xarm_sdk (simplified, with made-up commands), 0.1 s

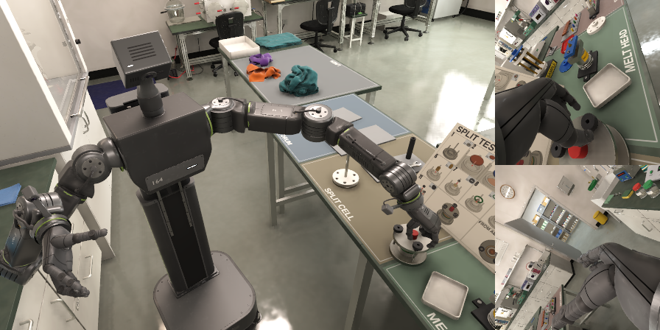R 476 -271 409, 69 73 5, 71 -65 -27, 81, tips 13 -10 103, 18 89 104, 3 90 105, -11 90 102, -24 88 86. L 673 472 108, 0 2 -100, -95 -33 0, 23, tips 12 -15 105, 13 -63 105, 6 -37 63, -8 -34 56, -18 -33 50. Base. Camera 936 -198 852, -70 39 -60, 54 84 -8
right.set_servo_cartesian([475.8, -271.4, 408.9, -80.5, -74.2, -52.6])
right.set_gripper_position(850)
right.move_thumb(12.5, -10.4, 103.3)
right.move_index(17.8, 89.0, 104.3)
right.move_middle(3.3, 89.6, 105.3)
right.move_ring(-10.6, 89.9, 102.2)
right.move_little(-23.7, 87.8, 85.8)
left.set_servo_cartesian([672.9, 471.7, 108.0, -179.9, 0.9, -71.0])
left.set_gripper_position(239)
left.move_thumb(12.3, -14.9, 104.7)
left.move_index(12.7, -63.4, 105.2)
left.move_middle(5.6, -37.0, 62.5)
left.move_ring(-8.0, -34.3, 55.8)
left.move_little(-18.2, -33.0, 50.3)
base.move(0.0, 0.0, 0.0)

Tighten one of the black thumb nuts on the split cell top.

right.set_servo_cartesian([475.8, -271.5, 408.8, -80.3, -74.2, -52.7])
left.set_servo_cartesian([669.1, 480.9, 135.4, -179.6, 10.7, -71.8])
left.set_gripper_position(242)
left.move_thumb(12.3, -14.6, 104.5)
left.move_index(12.3, -63.5, 105.1)
left.move_middle(5.6, -37.0, 62.6)
left.move_ring(-8.1, -34.2, 55.8)
left.move_little(-18.1, -33.0, 50.3)
base.move(0.3, 0.1, 0.0)
